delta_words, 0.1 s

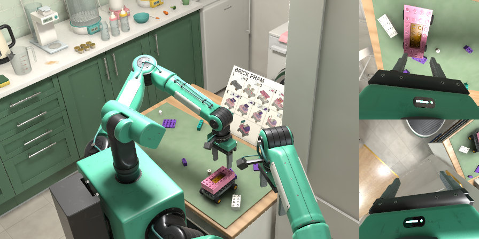R 192 963 932, 0 100 0, -28 0 96, 110. L 74 1188 1356, 1 100 0, -68 0 73, 62. Base. Camera 1314, -5 58 81, 100 8 0

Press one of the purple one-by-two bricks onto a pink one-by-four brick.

R left 1 tipaway 0 L left 35 up 5 away 30 cw 6 close 7 B500500500
